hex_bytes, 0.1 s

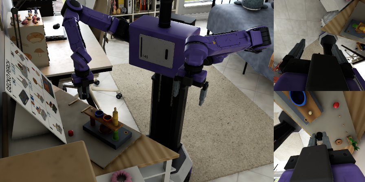R -232 828 1169, -2 100 2, -90 -1 -44, 23. L 221 640 912, 1 100 2, -86 0 52, 94. Base. Camera 1006, 2 56 83, 100 -3 0

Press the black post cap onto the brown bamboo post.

8C47DA8008028017DAFFD800800800800800800000800800800
